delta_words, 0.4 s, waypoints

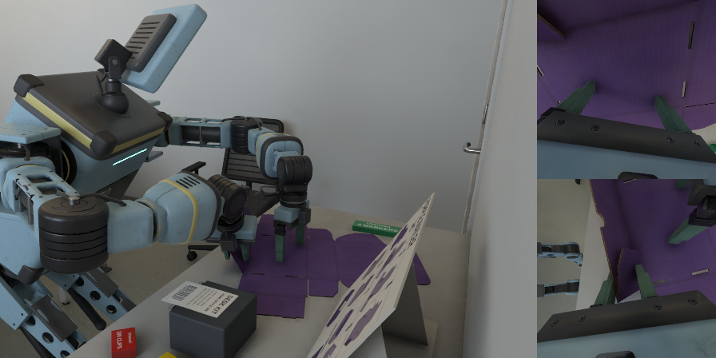R -59 473 947, 10 86 50, 99 -4 -13, 32. L 73 495 1032, 0 100 0, 47 0 88, 104. Base. Camera 510, 1 29 96, 100 -4 0

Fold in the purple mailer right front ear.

R right 4 up 1 away 5 ccw 1 tipleft 2 close 17 L left 1 down 8 away 1 tipaway 0 open 1 B500500500
